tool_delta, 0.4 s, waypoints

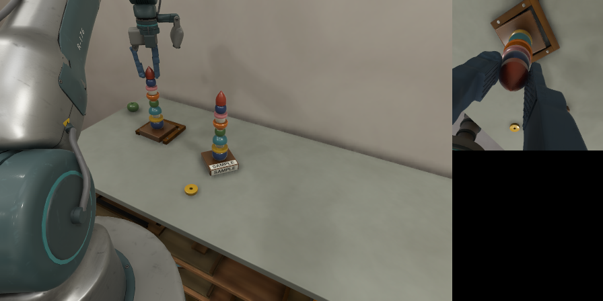R -236 331 870, 1 100 0, 96 -1 29, 30. Base. Camera 1352, 2 60 80, 100 -4 0

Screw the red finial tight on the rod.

R500499500501500500516 B500499500
